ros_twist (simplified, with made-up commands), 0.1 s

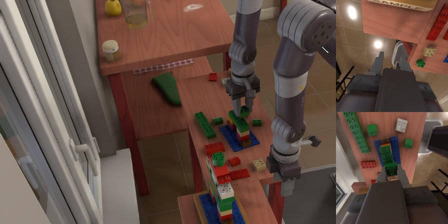R 368 11 886, -1 1 -100, -99 -17 1, 30. L 340 297 842, 0 0 -100, 3 -100 0, 45. Base. Camera 656 958 1759, -3 -75 -65, -98 15 -12

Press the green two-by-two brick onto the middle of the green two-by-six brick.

right_twist: {linear: {x: 0.018, y: -0.011, z: -0.038}, angular: {x: 0.01, y: 0.01, z: 0.03}}
right_gripper: {position: 0.001}
left_twist: {linear: {x: 0.000, y: 0.000, z: 0.000}, angular: {x: 0.00, y: 0.00, z: 0.00}}
left_gripper: {position: 0.045}
cmd_vel: {linear: {x: 0.000, y: 0.000}, angular: {z: 0.00}}
